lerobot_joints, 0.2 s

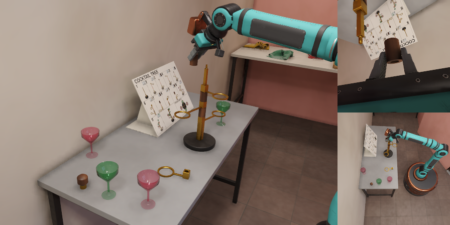R joints -8 -8 92 -7 55 11, 712 64 421, 65 -2 -76, 3 100 0, 31. Camera -118 902 707, 69 -59 -42, -64 -77 4
{"j1.pos": -7.6, "j2.pos": -7.6, "j3.pos": 92.2, "j4.pos": -7.2, "j5.pos": 54.9, "j6.pos": 11.3, "grip.pos": 28}

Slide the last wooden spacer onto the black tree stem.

{"j1.pos": -2.1, "j2.pos": -8.8, "j3.pos": 91.8, "j4.pos": -3.1, "j5.pos": 56.0, "j6.pos": 4.7, "grip.pos": 26}
